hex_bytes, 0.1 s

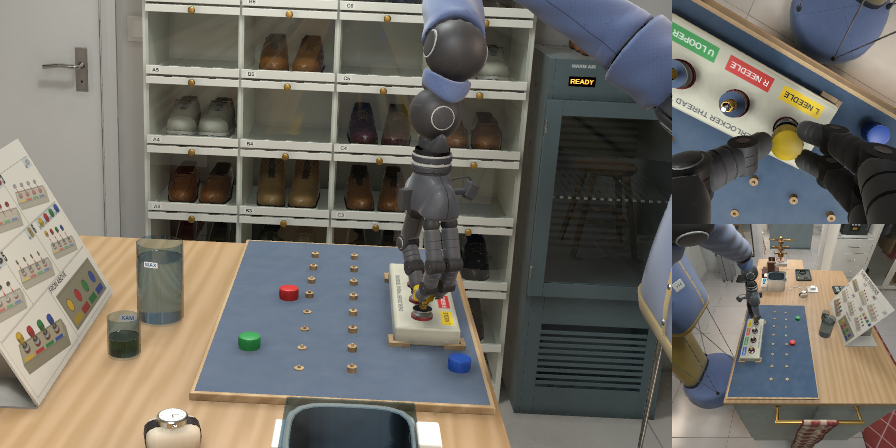R 157 512 1413, 1 100 0, 40 0 -91, 21, tips 0 -22 176, 15 21 178, -15 22 178. Camera 610, 1 29 96, 100 -4 0

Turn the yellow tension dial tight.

8058038017FB809A39F54800800800800800800800800800
